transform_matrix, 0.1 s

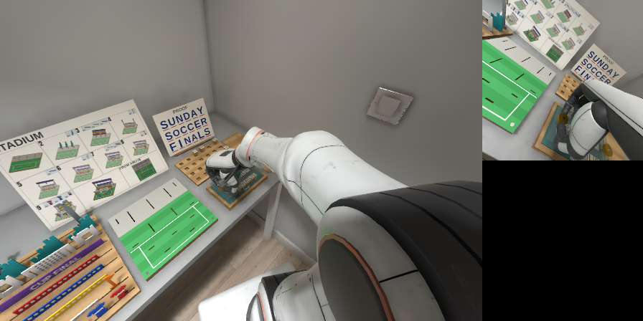R 474 7 43, 0 0 -100, 92 40 0, 9, tips 23 44 156, 25 87 157, 9 63 98, -14 59 88, -31 58 80. Camera 16 125 637, 66 -27 -70, -38 -92 0
matrix: -0.397 0.918 -0.004 0.474 0.918 0.397 -0.002 0.007 0.000 -0.004 -1.000 0.043; gripper: 0.009; thumb: 0.023 0.044 0.156; index: 0.025 0.087 0.157; middle: 0.009 0.063 0.098; ring: -0.014 0.059 0.088; little: -0.031 0.058 0.080

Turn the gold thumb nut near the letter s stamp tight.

matrix: -0.397 0.918 -0.005 0.474 0.918 0.397 -0.002 0.008 0.000 -0.005 -1.000 0.043; gripper: 0.014; thumb: 0.025 0.040 0.155; index: 0.025 0.092 0.156; ring: -0.014 0.059 0.087; little: -0.030 0.058 0.080
